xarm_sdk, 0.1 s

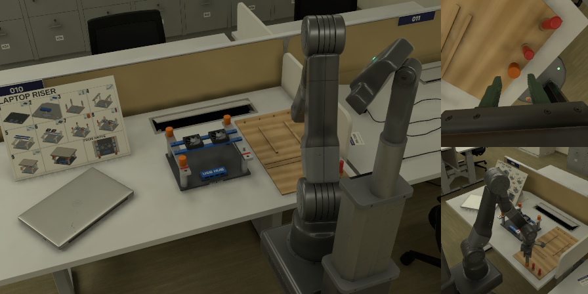R 349 -151 79, 0 0 -100, -74 -67 0, 43. Base. Camera -843 581 1213, 75 -25 -61, -33 -94 -2
arm.set_servo_cartesian([348.8, -151.3, 78.5, -179.8, 0.1, -48.1])
arm.set_gripper_position(334)
base.move(0.0, 0.0, 0.0)

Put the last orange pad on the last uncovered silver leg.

arm.set_servo_cartesian([348.0, -150.9, 66.4, -179.8, 0.1, -48.2])
base.move(-0.1, 0.0, 0.0)
